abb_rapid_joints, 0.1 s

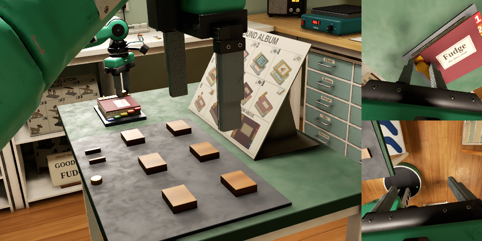R joints 170 51 -131 93 -45 115 -145, 411 -372 333, 0 0 -100, 0 -100 0, 110. L joints 131 67 -124 77 104 -98 137, 576 593 58, 0 0 -100, -76 -65 0, 35. Torso joints 372. Camera 234 -752 474, 35 86 -36, 92 -40 -6
T_ROB_R: MoveAbsJ [169.9,50.6,-130.8,92.9,-44.6,115.1,-145.1], vmax, fine, tool0;
T_ROB_R: g_MoveTo 110.0;
T_ROB_L: MoveAbsJ [130.6,67.1,-123.8,76.7,103.5,-97.6,136.9], vmax, fine, tool0;
T_ROB_L: g_MoveTo 35.0;
Set_torso [372.0];

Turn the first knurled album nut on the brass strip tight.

T_ROB_L: MoveAbsJ [130.4,67.1,-123.6,76.5,103.5,-97.7,143.7], vmax, fine, tool0;
